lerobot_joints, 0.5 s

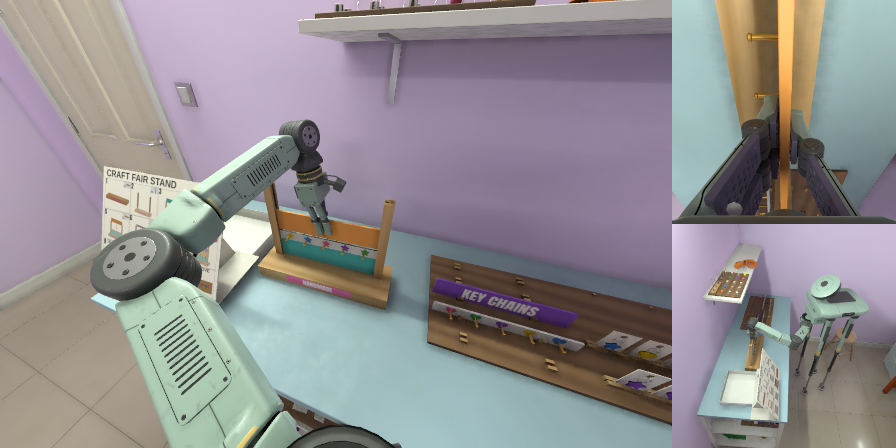R joints -56 103 75 86 66 101 70, 743 62 179, -5 -20 -98, 96 -27 1, 5. Torso joints 609. Base. Head 3 36. Camera 244 5 554, 81 4 -59, 5 -100 0
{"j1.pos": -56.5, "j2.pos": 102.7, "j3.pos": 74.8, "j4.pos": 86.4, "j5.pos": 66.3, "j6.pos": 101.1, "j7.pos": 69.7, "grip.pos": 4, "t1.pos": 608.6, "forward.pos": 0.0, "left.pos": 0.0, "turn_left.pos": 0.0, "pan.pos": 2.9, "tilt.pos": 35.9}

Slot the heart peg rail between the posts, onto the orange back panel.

{"j1.pos": -56.7, "j2.pos": 102.3, "j3.pos": 75.2, "j4.pos": 87.0, "j5.pos": 66.7, "j6.pos": 100.6, "j7.pos": 69.6, "grip.pos": 18, "t1.pos": 608.7, "forward.pos": -0.1, "left.pos": -0.2, "turn_left.pos": 0.0, "pan.pos": 2.9, "tilt.pos": 35.9}
